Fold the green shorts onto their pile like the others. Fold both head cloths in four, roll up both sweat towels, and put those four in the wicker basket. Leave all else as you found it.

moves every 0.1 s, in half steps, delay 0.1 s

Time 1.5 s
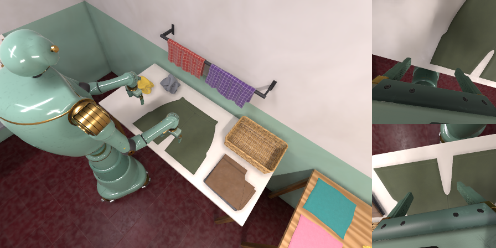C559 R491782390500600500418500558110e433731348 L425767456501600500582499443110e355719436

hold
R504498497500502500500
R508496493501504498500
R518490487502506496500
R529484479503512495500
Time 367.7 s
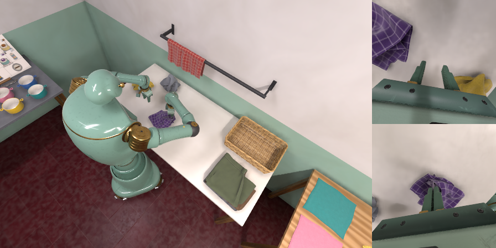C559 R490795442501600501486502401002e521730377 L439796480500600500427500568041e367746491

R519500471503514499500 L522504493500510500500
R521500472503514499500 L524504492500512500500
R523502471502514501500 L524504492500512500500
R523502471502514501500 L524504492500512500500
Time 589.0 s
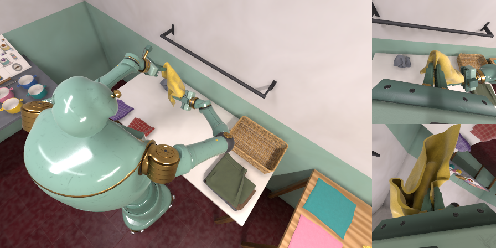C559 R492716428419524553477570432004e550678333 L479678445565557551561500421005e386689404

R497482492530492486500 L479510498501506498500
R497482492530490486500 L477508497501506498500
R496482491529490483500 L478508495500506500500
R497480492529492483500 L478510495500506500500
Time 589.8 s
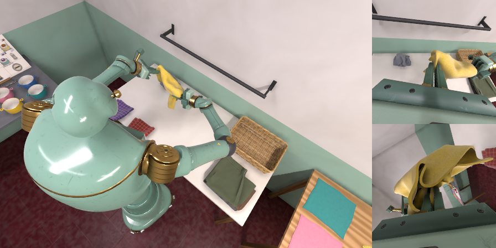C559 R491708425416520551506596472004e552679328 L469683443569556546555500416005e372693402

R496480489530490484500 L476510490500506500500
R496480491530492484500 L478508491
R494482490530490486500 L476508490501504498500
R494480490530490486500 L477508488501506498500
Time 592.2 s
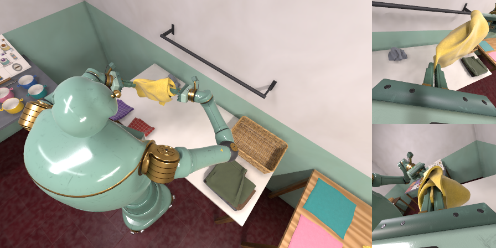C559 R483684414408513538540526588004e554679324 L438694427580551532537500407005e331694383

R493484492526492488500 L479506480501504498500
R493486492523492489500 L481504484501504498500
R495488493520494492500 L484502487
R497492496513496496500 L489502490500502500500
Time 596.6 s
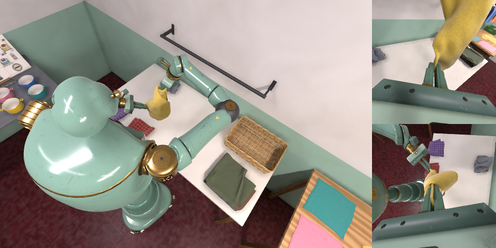C559 R477684414456588516534500594004e547641349 L450735421589542516518500402005e341709370

hold
L501500498500500500514
L499500497
L498498499
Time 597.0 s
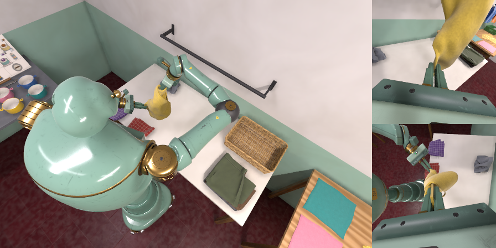C559 R477684414456588516534500594004e547641349 L450735421589542516518500402019e341709370

hold
L498498499500500500517
L496498498
L490492497500500500505
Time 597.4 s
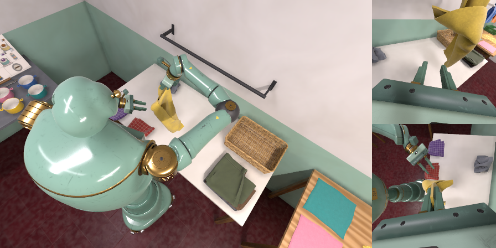C559 R477684414456588516534500594004e547641349 L449735421589542516518500402036e340709370

L475482492
L460476491500502500504
L450478493501502498500
L445484493501502494500e454474481
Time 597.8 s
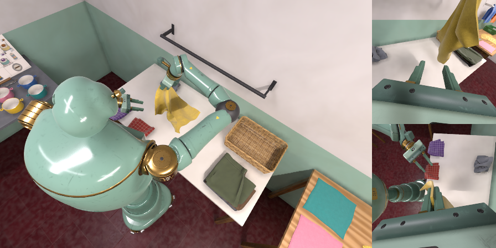C559 R477684414456588516534500594004e547641349 L444732419589542516517500402045e335706370

L446492495501504485500e460482473
L446502500501508480500e474494467
L445510508502508479500
L444514510505506478500
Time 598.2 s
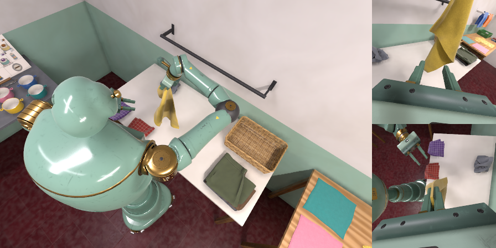C559 R477684414456588516534500594004e547641349 L430731419594532512513499401045e326703362

L448516510504506479500
L457516510502506483500
L472514506501502489500
L485508504501500494500
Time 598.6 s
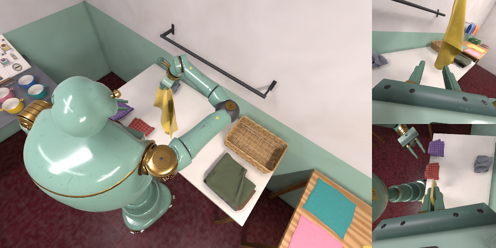C559 R477684414456588516534500594004e547641349 L420734421598519509509500400045e328706356

L493504501
hold
hold
hold
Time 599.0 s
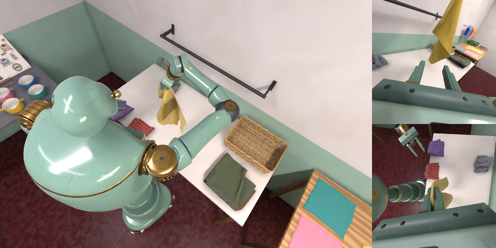C559 R477684414456588516534500594004e547641349 L418735421598517509509500400045e328707356

hold
hold
hold
hold
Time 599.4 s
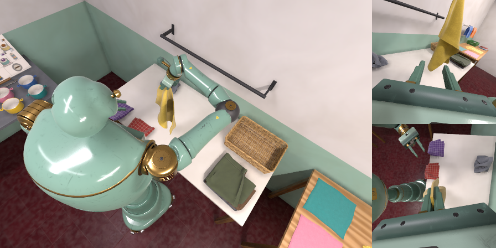C559 R477684414456588516534500594004e547641349 L418735421598517509509500400045e328707356

hold
hold
hold
hold
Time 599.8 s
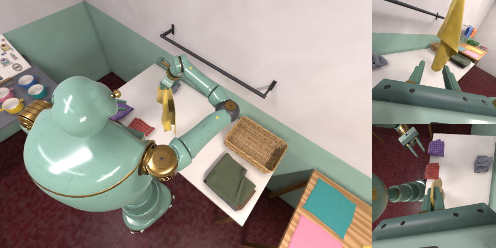C559 R477684414456588516534500594004e547641349 L418735421598517509509500400045e328707356

hold
hold
hold
hold
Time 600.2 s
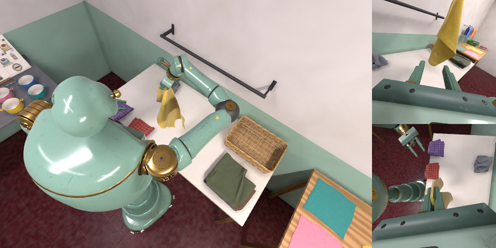C559 R477684414456588516534500594004e547641349 L418735421598517509509500400045e328707356

hold
hold
hold
hold
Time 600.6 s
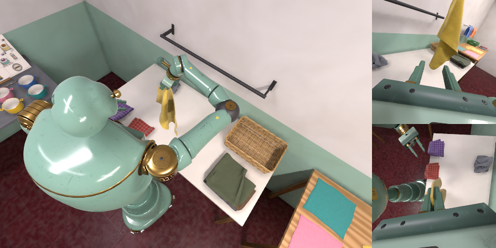C559 R477684414456588516534500594004e547641349 L418735421598517509509500400045e328707356

hold
hold
hold
hold
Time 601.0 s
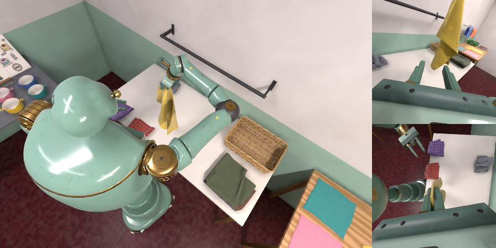C559 R477684414456588516534500594004e547641349 L418735421598517509509500400045e328707356

B500499496
B499496483
B498491467
B498487453
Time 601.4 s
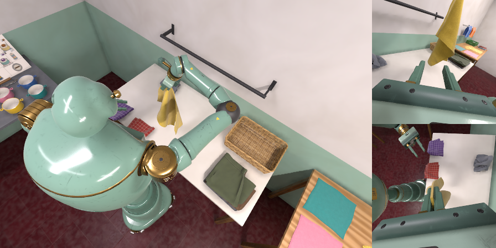C559 R479684412456588517537500593004e548641346 L421735421598517507507500400045e330707358

B497485442
B496484436
B496484437
B497485443
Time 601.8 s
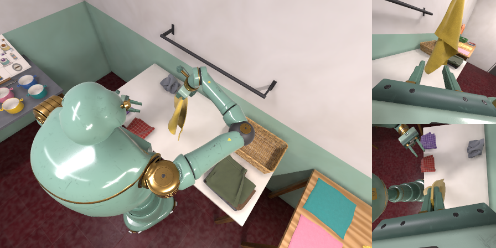C559 R504684396460588525554500584004e559641314 L449735416598517488487500401045e349707373

B498488453
B499492467
B499496483
hold
